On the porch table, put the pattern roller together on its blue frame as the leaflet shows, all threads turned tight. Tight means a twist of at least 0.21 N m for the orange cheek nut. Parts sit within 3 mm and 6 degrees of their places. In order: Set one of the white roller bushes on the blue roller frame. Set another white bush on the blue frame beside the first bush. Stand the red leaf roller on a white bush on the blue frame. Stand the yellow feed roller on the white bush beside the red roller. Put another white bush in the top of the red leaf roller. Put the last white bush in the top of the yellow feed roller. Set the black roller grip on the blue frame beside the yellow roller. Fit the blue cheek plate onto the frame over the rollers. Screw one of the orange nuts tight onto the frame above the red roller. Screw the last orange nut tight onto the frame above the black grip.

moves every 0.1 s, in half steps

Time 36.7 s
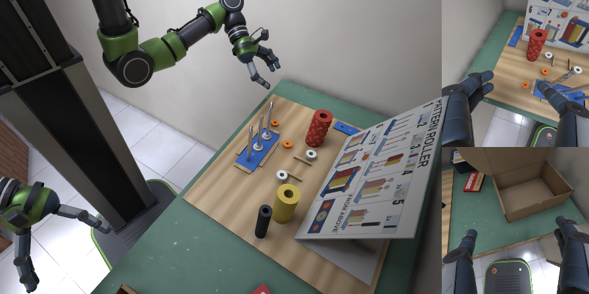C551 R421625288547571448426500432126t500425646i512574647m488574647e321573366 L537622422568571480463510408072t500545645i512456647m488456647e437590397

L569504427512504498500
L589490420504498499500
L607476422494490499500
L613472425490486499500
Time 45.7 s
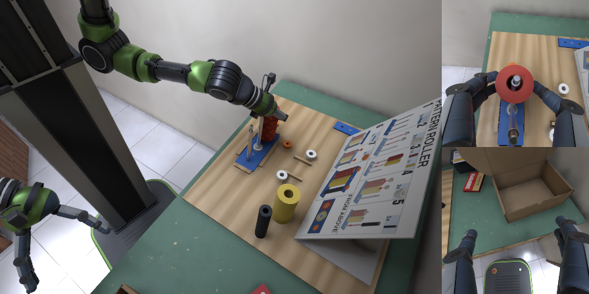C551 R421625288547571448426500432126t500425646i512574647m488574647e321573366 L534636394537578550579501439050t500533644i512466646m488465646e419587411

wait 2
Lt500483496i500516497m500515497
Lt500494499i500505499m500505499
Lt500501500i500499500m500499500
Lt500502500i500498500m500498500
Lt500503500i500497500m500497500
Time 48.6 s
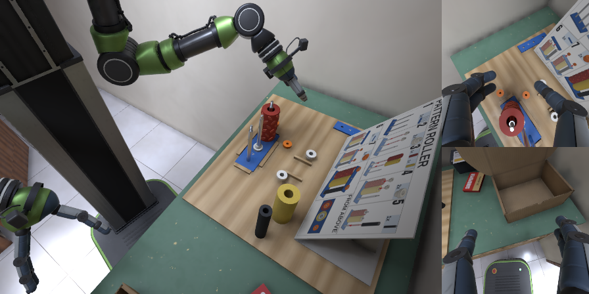C551 R421625288547571448426500432126t500425646i512574647m488574647e321573366 L554617401557581514523501403063t500541645i512460646m488460646e434590400

L600496556500544502500
L596498554498542502500
L589498549498538502500
L572496541498532502500
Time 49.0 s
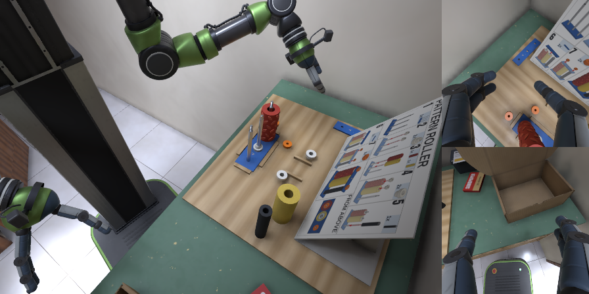C551 R421625288547571448426500432126t500425646i512574647m488574647e321573366 L571617410558582499498500400063t500541645i512460646m488460646e457589405

L554496531500524502500
L531496518500514500500
hold
hold
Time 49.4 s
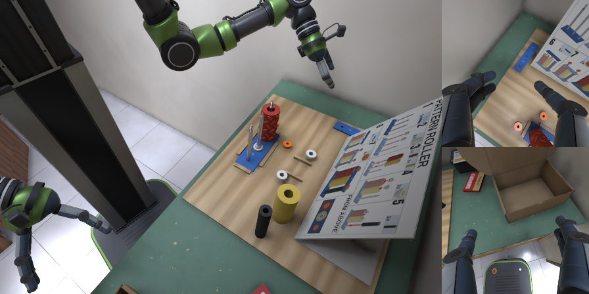C551 R421625288547571448426500432126t500425646i512574647m488574647e321573366 L578617414557582492487500401063t500541645i512460646m488460646e468586410

hold
L498498498500500500500
hold
hold
hold
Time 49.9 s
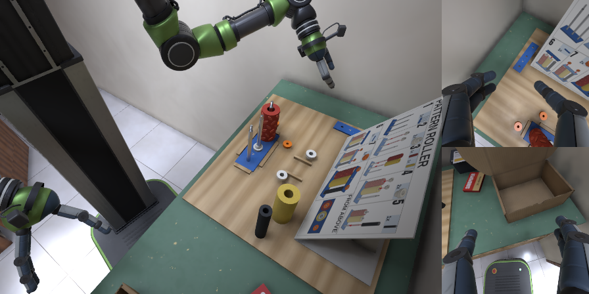C551 R421625288547571448426500432126t500425646i512574647m488574647e321573366 L578617414557582492486500401063t500541645i512460646m488460646e468586410

hold
R496500499 L498498498
hold
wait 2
R498498500
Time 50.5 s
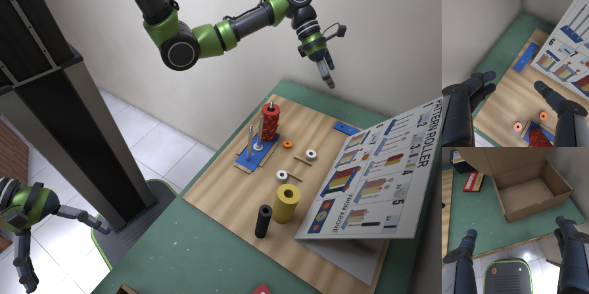C551 R421625288547571448426500432126t500425646i512574647m488574647e322573367 L578617414557582492486500401063t500541645i512460646m488460646e468586410

hold
Re498512500 Le502512502
R498498500e498522502 L496496499e504522501
Re498532502 Le506534503
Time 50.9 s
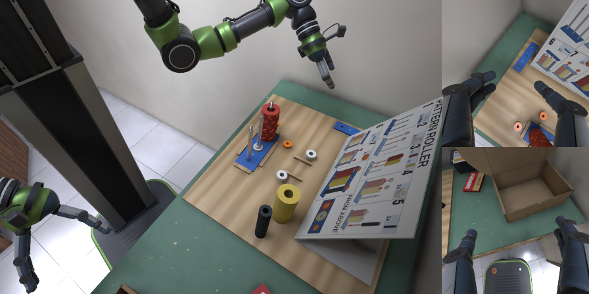C551 R421625288547571448426500432126t500425646i512574647m488574647e321574367 L578617414557582492487500401063t500541645i512460646m488460646e468588410

Re498538502 Le510538503
Re498542502 Le513542504
Re498546502 Le513542504
Re500546502 L498498500e513542504
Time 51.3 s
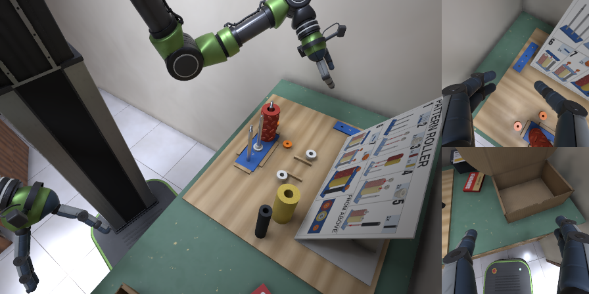C551 R421625288547571448426500432126t500425646i512574647m488574647e321581367 L578617413557582492486500401063t500541645i512460646m488460646e470595410

R498500498e500542500 Le513538504
Re500536500 L498500500e511532505
Le508522503
hold
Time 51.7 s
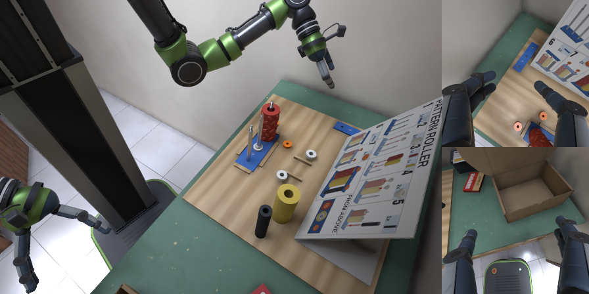C551 R421625288547571448426500432126t500425646i512574647m488574647e321588367 L578617414557582492487500401063t500541645i512460646m488460646e472601411

hold
hold
R502500502t500501500i500499500m500499500
R521500507500492502500t500509500i500491500m500491500
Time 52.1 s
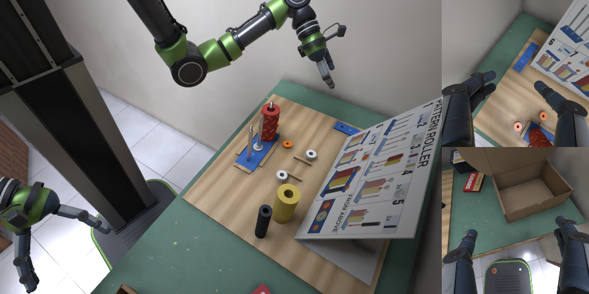C551 R421625288547571448426500432126t500426646i512573647m488573647e321588367 L578617414557582492486500401063t500541645i512460646m488460646e472601411

R546498516500486502500t500512500i500488500m500488500
R576496525502476504500t500511500i500489500m500489500
R599494532503470506500t500510499i500490499m500490499
R613492536503466508500t500511500i500489500m500489500
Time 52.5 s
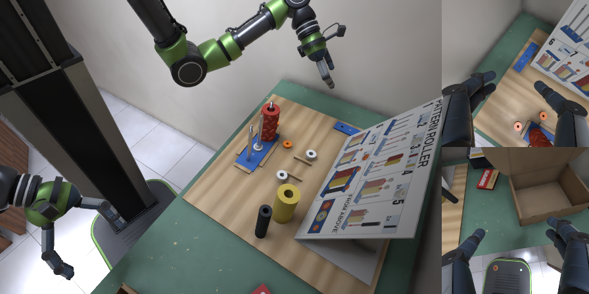C551 R435624293552573456437498423100t500441646i512558647m488558647e322595354 L578617414557582492486500401063t500541645i512460646m488460646e472601411

R620490541503464508500t500511500i500489500m500489500
R622490543503462508500t500512500i500488500m500488500
R622490543503462508500t500503500i500498500m500498500
R622490543503462508500t500514500i500490500m500490500
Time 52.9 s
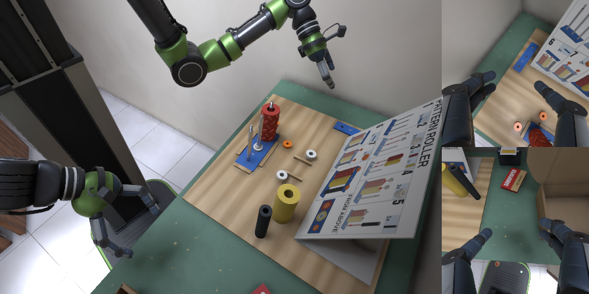C551 R457623300557576468455496411079t500451646i512548647m488548647e339604337 L578617413557582492486500401063t500541645i512460646m488460646e472601411

R622488541503462508500t500501500i500499500m500499500
R622488541505462507500t500513499i500490500m500490500
R622488541505462507500t500498500i500500499m500500499
R622490541505462507500t500498500
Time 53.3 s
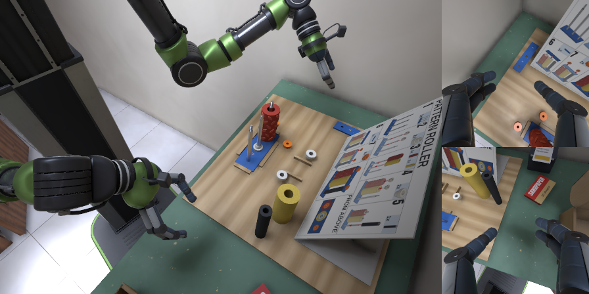C551 R479621307558579483476497403065t500459646i512542647m488542647e362607326 L578617413557582492486500401063t500541645i512460646m488460646e472601411

R622490541503462508500i500503500m500503500
R622488541503462508500
R622488543503462508500
R622488541503462508500
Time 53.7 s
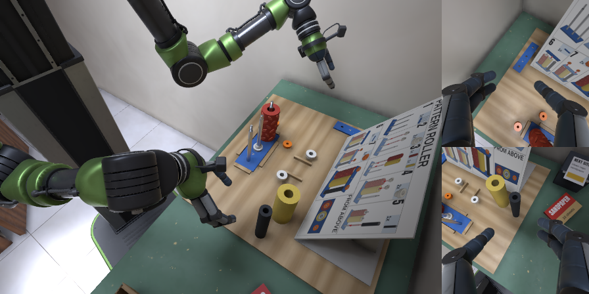C551 R501620315556583498499498400071t500455646i512544647m488544647e387602320 L578617413557582492486500401063t500541645i512460646m488460646e472601411

R622490541503462508500
R616496538503466506500
R606504537503470506500
R578520526502480504500
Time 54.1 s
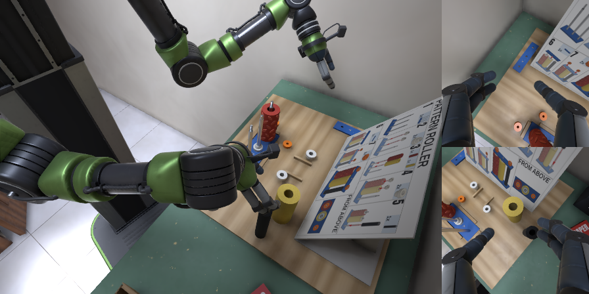C551 R521620321552585510519500402071t500455646i512544647m488544647e410591316 L578617413557582492486500401063t500541645i512460646m488460646e471601411

R551530518
R521526507
R506512501
hold
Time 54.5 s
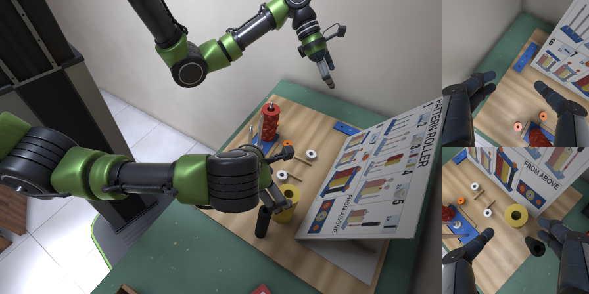C551 R526624323551585512522500402071t500455646i512544647m488544647e417587316 L578617413557582492486500401063t500541645i512460646m488460646e471601411

hold
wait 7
R496498501
hold
hold
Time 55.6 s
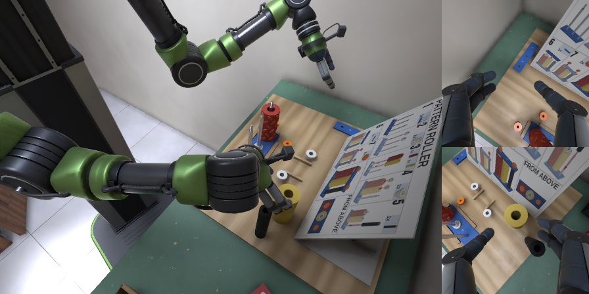C551 R526624323551585512522500402071t500455646i512544647m488544647e417587316 L578617413557582492486500401063t500541645i512460646m488460646e471601411

R506516503
R519534506
R527548509
R529550508
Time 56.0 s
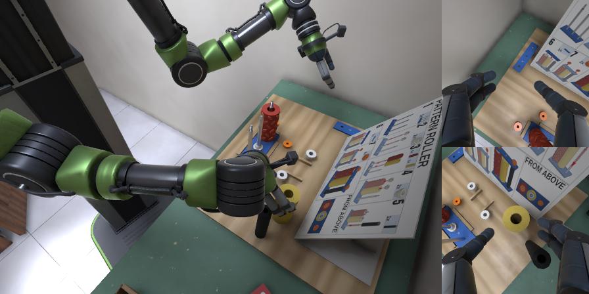C551 R530630324551585512522500402071t500455646i512544647m488544647e419585316 L578617413557582492486500401063t500541645i512460646m488460646e471601411

R525544507
R521536505
R517530506
R513524504t500504500i500496500m500496500
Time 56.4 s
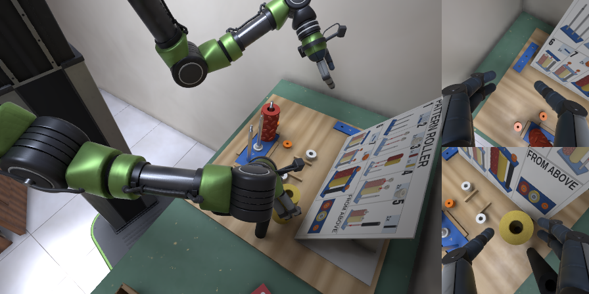C551 R534637325551585512522500402071t500455646i512544647m488544647e424581316 L578617413557582492486500401063t500541645i512460646m488460646e471601411

R506516503t500512500i500488500m500488500
R502508502i500488500m500488500
Rt500503500i500498500m500498500
Rt500509498i500493499m500493499
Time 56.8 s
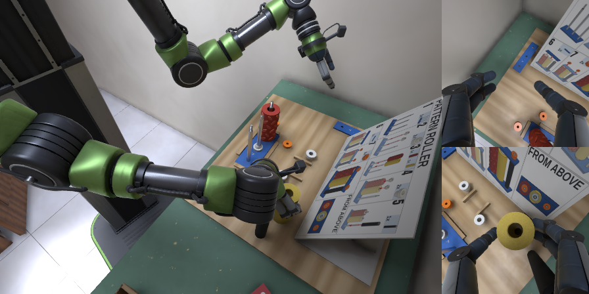C551 R535639325551585512522500402053t500465646i512535647m488535647e426579316 L578617413557582492486500401063t500541645i512460646m488460646e471601411

Rt500520495i500485497m500485497
Rt500530490i500476494m500476494
Rt500527490m500477494
Rt500524492i500479495
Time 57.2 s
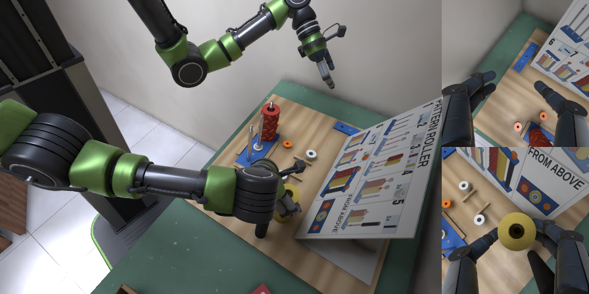C551 R535639325551585512522500402046t500470644i512533646m488534646e426579316 L578617413557582492486500401063t500541645i512460646m488460646e471601411

R496484501t500520494i500481495m500480495
R496460501t500519495i500482496m500481496
R497434506500498500500t500518495i500483496
R494414517500494500500m500482496
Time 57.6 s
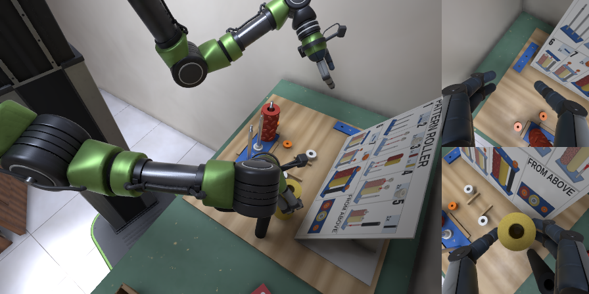C551 R535632325551585512522500402047t500469644i512533646m488534646e425580316 L578617413557582492486500401063t500541645i512460646m488460646e471601411

R492398529500488500500t500517496
R489386542500484500500i500484497
R486376550500480500500
R487372556500480500500m500483497
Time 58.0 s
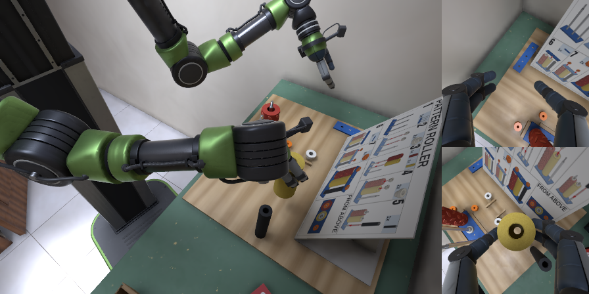C551 R534613333550585517531500405047t500469645i512532646m488533646e426579318 L578617414557582492486500401063t500541645i512460646m488460646e471601411

R484376563500478500500
R481384573500478500500
R479404591500476500500
R476436610500476500500t500516496i500486497m500484497
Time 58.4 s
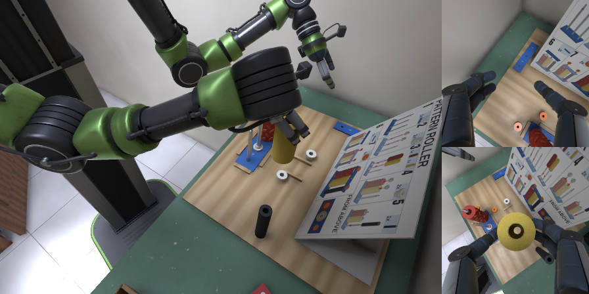C551 R531594346548585523544500410047t500469645i512532646m488533647e430575322 L578617413557582492486500401063t500541645i512460646m488460646e471601411

R472464627500478500500
R471486633500478500500
R469494633502480500500
R470498629502480500500
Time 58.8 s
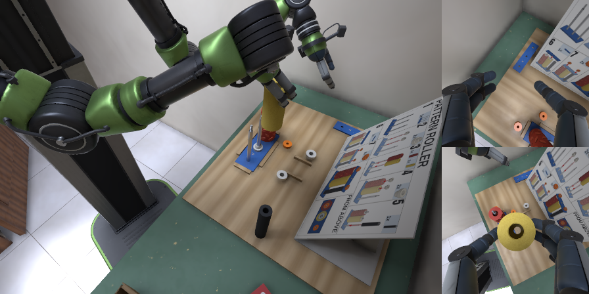C551 R527591369544585529555500416047t500469645i512532646m488533647e431574331 L578617414557582492486500401063t500541645i512460646m488460646e471601411

R474504610502482500500
R482516579500488500500
R488520546500492500500
R493514521
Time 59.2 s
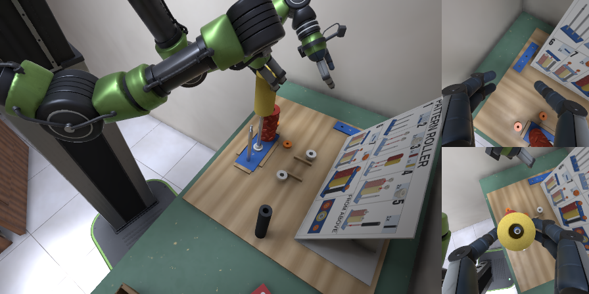C551 R524594383542585532561500421047t500469645i512532646m488533647e430574338 L578617414557582492486500401063t500541645i512460646m488460646e471601411

hold
hold
hold
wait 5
R496512499498500502500
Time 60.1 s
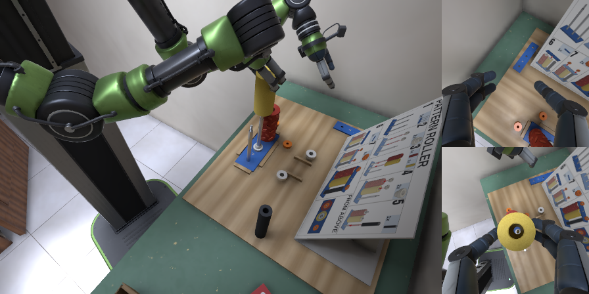C551 R524594383542585532561500421047t500469645i512532646m488533647e430574338 L578617414557582492486500401063t500541645i512460646m488460646e471601411

R496524499494500503500
R494534499494500503500
R496534501
R496536501
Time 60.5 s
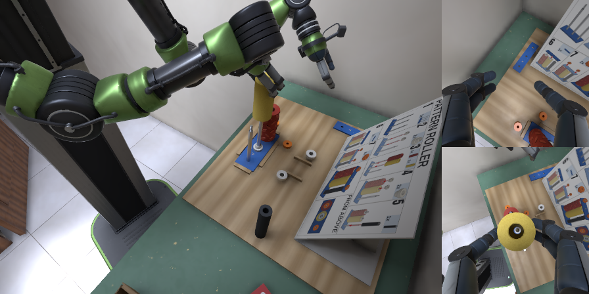C551 R524599383540586530561499421047t500469645i512532646m488533647e430574339 L578617414557582492486500401063t500541645i512460646m488460646e471601411

R496536501
R496534499
R496530499
R496520501
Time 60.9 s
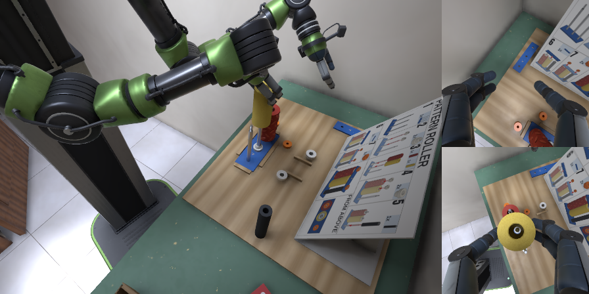C551 R524606383540587530561499421047t500469645i512532646m488533647e429576338 L578617413557582492486500401063t500541645i512460646m488460646e471601411

hold
R496502501
hold
hold
hold
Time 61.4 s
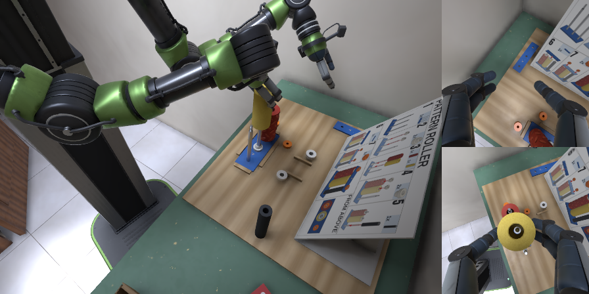C551 R524607383540586530561499421047t500469645i512532646m488533647e428576338 L578617414557582492486500401063t500541645i512460646m488460646e471601411

R496522501
R496550501
R496582501
R498596502
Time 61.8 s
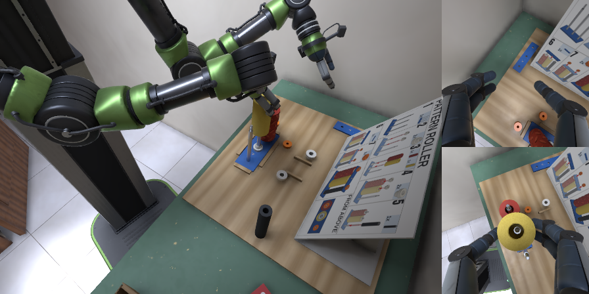C551 R524617383540587530561499421047t500469645i512532646m488533647e427577338 L578617414557582492486500401063t500541645i512460646m488460646e471601411

R498596500
R496584501
R496562501
R496544501
